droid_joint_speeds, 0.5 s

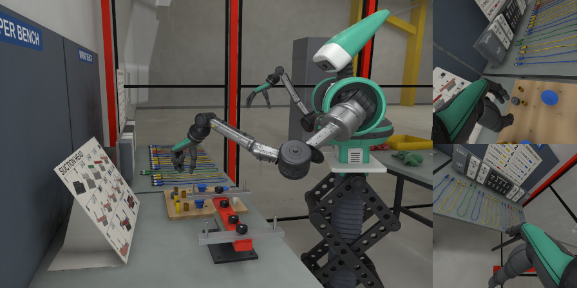R joints 18 55 38 114 63 -111 0, 377 -481 304, 0 -1 -100, 100 0 0, 96, tips 15 -12 123, 21 106 124, 4 106 125, -13 107 122, -28 104 102. L joints 50 38 -33 87 51 -74 3, 603 223 123, -1 0 -100, -93 37 1, 30, tips 15 -25 124, 24 -69 125, 6 -69 125, -10 -40 66, -21 -39 60. Torso joints 311. Base. Camera 279 1348 463, 18 -96 -20, -98 -18 1

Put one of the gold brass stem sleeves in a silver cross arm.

[0.00, 0.00, 0.00, 0.01, 0.00, 0.00, 0.00, 0.00, 0.000, 0.000, 0.000, 0.000, 0.000, 0.000, 0.000, 0.000, 0.000, 0.000, 0.000, 0.000, 0.000, 0.000, 0.000, 0.14, -0.50, -0.22, -0.61, -0.59, 0.25, 0.52, 0.69, 0.000, 0.000, 0.000, 0.000, 0.000, 0.000, 0.000, 0.000, 0.000, 0.000, 0.000, 0.000, 0.000, 0.000, 0.000, 0.000, 0.000, 0.000, 0.000]
